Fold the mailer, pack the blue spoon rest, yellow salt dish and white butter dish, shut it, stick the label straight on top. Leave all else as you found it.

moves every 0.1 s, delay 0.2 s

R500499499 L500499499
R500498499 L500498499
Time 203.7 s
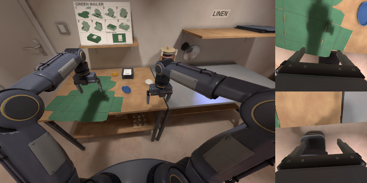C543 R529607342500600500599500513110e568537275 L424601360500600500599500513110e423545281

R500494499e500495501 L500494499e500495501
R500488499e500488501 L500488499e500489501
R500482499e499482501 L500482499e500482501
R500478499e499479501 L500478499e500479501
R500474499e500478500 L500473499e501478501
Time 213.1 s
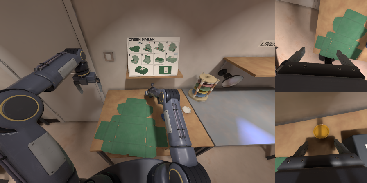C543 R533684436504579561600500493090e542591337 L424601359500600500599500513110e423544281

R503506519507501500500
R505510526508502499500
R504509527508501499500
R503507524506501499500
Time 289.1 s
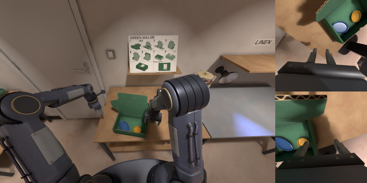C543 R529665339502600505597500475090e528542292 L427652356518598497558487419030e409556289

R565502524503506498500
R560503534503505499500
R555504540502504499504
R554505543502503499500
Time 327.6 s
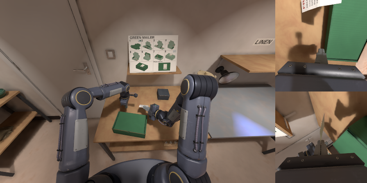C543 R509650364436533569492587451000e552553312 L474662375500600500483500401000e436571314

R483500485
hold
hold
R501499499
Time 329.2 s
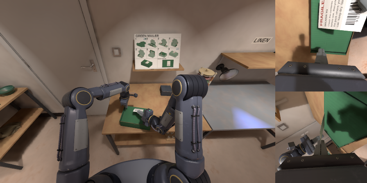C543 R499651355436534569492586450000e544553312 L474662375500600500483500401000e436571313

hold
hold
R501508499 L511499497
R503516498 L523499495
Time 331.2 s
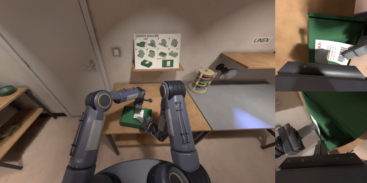C543 R499666351437533570492587451004e538570327 L502671370500600500483500401000e455578318

hold
R502498498
R509495491
R519490483500500500510 L499504498
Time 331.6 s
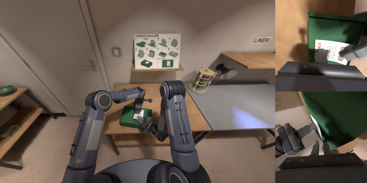C543 R499666351436534569492587451013e538570327 L502671370500600500483500401000e455578318

R532486482 L499499497
R543483487500500500524 L498495493
R550482495 L496493480
R553481500500500500527 L495494470
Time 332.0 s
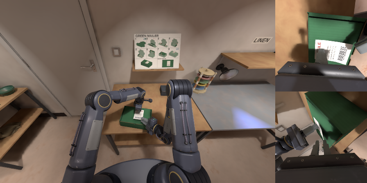C543 R509662345436534569492586450017e544567325 L502671369500600500483500401000e455577318

R553482502 L496503475
R551483503500500500509 L497509488
R542487503e519488481 L498509497
R533489503e512492487 L499503499
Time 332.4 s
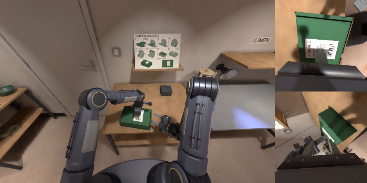C543 R533654346436534569492586450060e563556313 L500672361500600500483500401000e452571315

R518494501 L499498498
L498493494
R500499499 L496492481
L495495470
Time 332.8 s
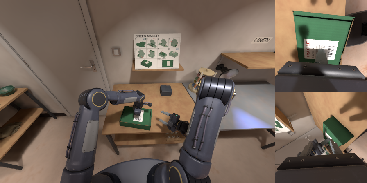C543 R542651346436534569492586450060e566554310 L500672360500600500483500401000e452571314

L495503475
L498509488
L499508497
hold
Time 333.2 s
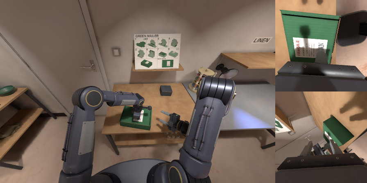C543 R542651346436534569492586450060e566554310 L499672351500600500483500401000e450566311

L499502499
hold
L499500499
L499488499
L497473500500500500510
L487464501
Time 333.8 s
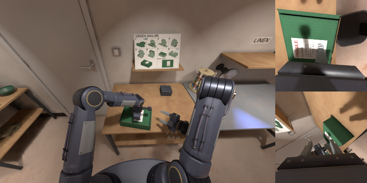C543 R542651346436534569492586450060e566554310 L499672351500600500483500401000e450566311

L474466503500500500524
L460475506
L454485507500500500528
L451490507
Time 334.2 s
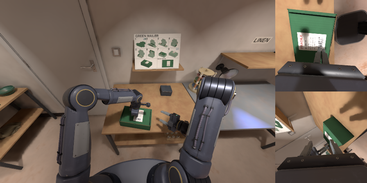C543 R542651346436534569492586450060e566554310 L493660352500600500483500401010e444560307

L451491507500500500514
L451491508
L454492507500500500508
L460493506
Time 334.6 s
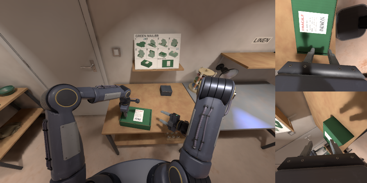C543 R542651346436534569492586450060e566554310 L474655355500600500483500401052e432557302

L470494504
L483496502
hold
L499499499
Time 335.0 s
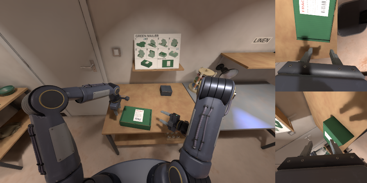C543 R542651346436534569492586450060e566554310 L458652358500600500483500401060e424556298

hold
hold
L500500499
hold
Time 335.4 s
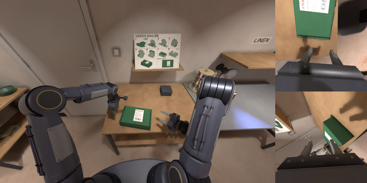C543 R542651346436534569492586450060e566554310 L457652358500600500483500401060e423556298

hold
hold
hold
hold
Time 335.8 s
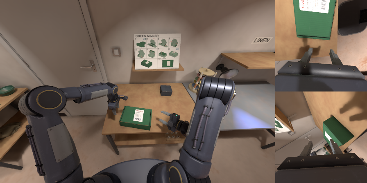C543 R542651346436534569492586450060e566554310 L457652358500600500483500401060e423556298

done
